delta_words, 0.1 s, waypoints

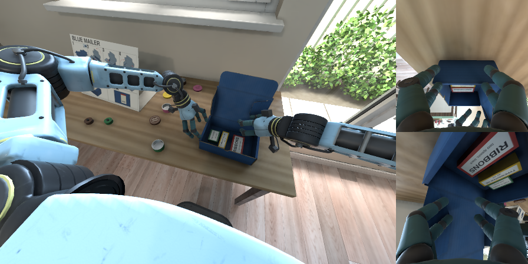R 201 416 330, -27 71 65, -93 0 -38, 45, tips 19 -31 131, 19 30 131, -19 31 131, -19 -26 130. L 5 460 344, 42 90 -15, 35 0 94, 77, tips 19 47 131, 19 -47 131, -19 -46 131, -19 46 131. Base. Head 20 55. Camera 534, 0 82 57, 100 0 0

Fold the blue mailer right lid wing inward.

R right 5 down 2 near 13 ccw 2 close 9t500505500i500496500m500495500r500499501 L right 1 down 9 near 1 tipleft 1 open 1t500500500i500499500m500503501r500497501 B500499500 E498500
